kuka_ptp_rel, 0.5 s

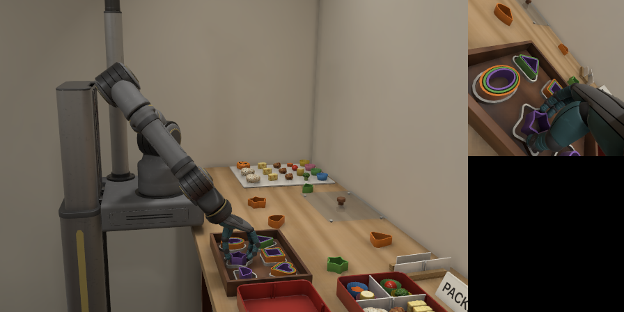R joints 128 45 55 121 2 26 -89, 230 -318 33, -1 -1 -100, 100 5 -1, 39, tips 12 12 105, 18 64 106, 3 64 106. Torso joints 589. Base. Camera 9 -1390 547, 18 95 -24, 98 -19 1

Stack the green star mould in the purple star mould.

PTP_REL {A1 1.08, A2 -1.91, A3 1.71, A4 0.22, A5 1.01, A6 1.32, A7 0.73}
GRIP(41.5)
SET_thumb({thumb_x 0.0, thumb_y 0.5, thumb_z -1.0})
SET_middle({middle_x 0.0, middle_y -0.2, middle_z -1.0})
